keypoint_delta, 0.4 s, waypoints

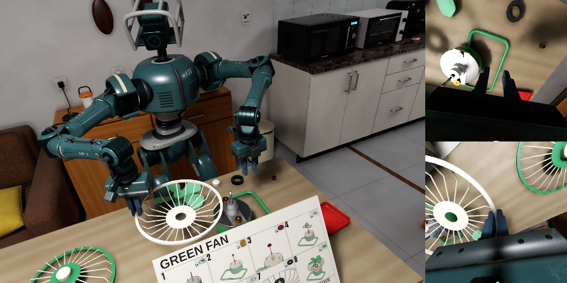R -270 568 578, 0 100 0, -100 0 -6, 5. L 79 593 770, 1 100 1, 89 -1 45, 28. Base. Camera 759, -4 52 85, 100 9 0

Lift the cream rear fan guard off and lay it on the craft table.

R451596470494500501504500501 L411532445503501487494500511 B500500500
